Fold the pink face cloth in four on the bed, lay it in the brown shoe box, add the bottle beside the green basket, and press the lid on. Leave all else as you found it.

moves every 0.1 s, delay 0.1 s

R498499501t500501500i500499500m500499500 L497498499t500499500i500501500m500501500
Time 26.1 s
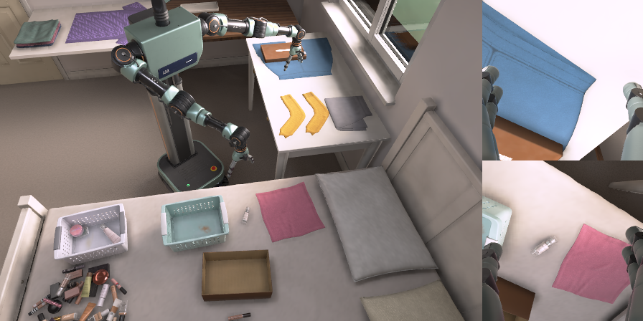C552 R501808479500600500576500565126t500425646i512574647m488574647e433736518 L592809698500600500424500435126t500575645i512426647m488426647e525724662

R497498499500501499500t500509500i500491500m500491500 L499498496500502499500t500491500i500509500m500509500e495503508
R496498497501503499500t500512500i500488500m500488500 L499500487500504500500t500488500i500512500m500512500e489504517
R494498495502505499500t500511499i500489499m500489499 L497501481499506501500t500489500i500511500m500511500
R492497491503507498500t500508499i500490499m500490499 L497503469498510502500t500492500i500511500m500511500
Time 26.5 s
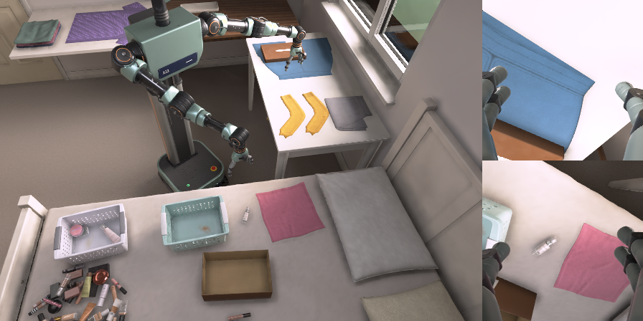C552 R501808478500600501578499563111t500435646i512563647m488563647e432737518 L592810695499600500421500438111t500565646i512436647m488436647e523725665

R490497486504510497500t500506500i500489500m500489500 L500505456498515502500t500494500i500511500m500511500
R488498483504513496500t500506500i500488500m500488500 L501508446498518502500t500494500i500511500m500511500
R488497482504514496500t500506500i500488500m500488500 L501508442497519502500t500494500i500511500m500511500
R487496483505514496500t500507500i500488500m500488500 L500507442497520503500t500493500i500511500m500511500
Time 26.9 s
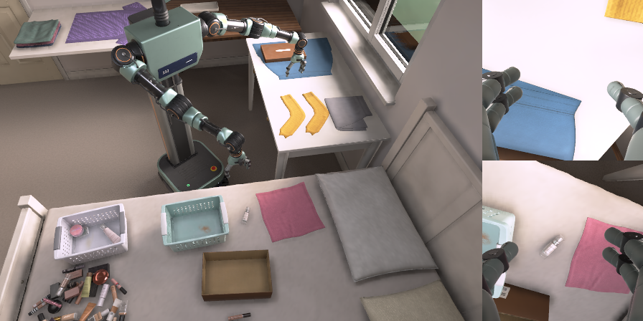C552 R497808472505600505586493550089t500444646i512550647m488550647e430738514 L593813677496600498410496456090t500557646i512449647m488449647e520726668

R488495484505514496500t500508500i500488500m500488500 L499505445497520503500t500492500i500511500m500511500
R488496485505514496500t500509500i500489500m500489500 L498505443498519502500t500492500i500511500m500511500
R488495485504513496500t500509500i500495500m500495500 L496504443498517500500t500491500i500505500m500505500
R487493485504512496500t500509500i500496500m500496500 L494503443498517499500t500491500i500505500m500505500
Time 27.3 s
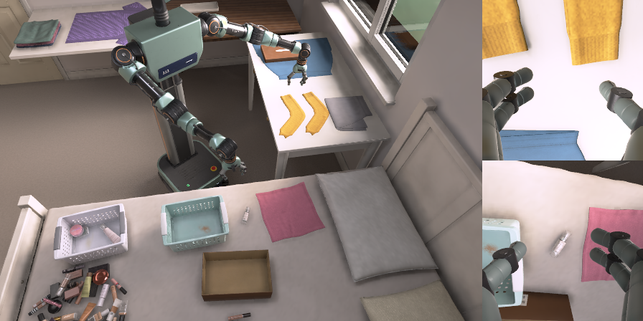C552 R493806466512599511594485531066t500453646i512536647m488536647e425741510 L593816654492600497402491483068t500547646i512462647m488462647e521733661

R487493486504512497500t500509500 L492502443498517499500t500491500i500504500m500504500
R487493486505512497500t500504500i500495500m500495500 L491500443498518499500t500498500i500501500m500501500
R488493487505513497500t500501500i500499500m500499500 L491499443497518499500t500490498i500510498m500510498
R487492487504513497500t500504500i500497500m500497500 L490498442497517499500t500495500i500502500m500502500
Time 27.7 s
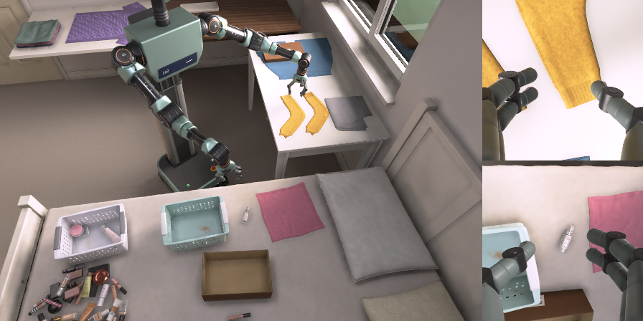C552 R489804460519597514597479514054t500462646i512533647m488533647e420744507 L590817630492600496401493508057t500539646i512466647m488466647e520740655

R488491488504512497500t500518496i500488497m500488497 L489496443498515498500t500495499i500504499m500504499
R488491489504512497500t500504500i500501500m500501500 L487494442498515497500t500500501i500497500m500497500
R488491490504512498500 L486492443498515496500
R488491492505512498500 L485490443498515496500t500501500
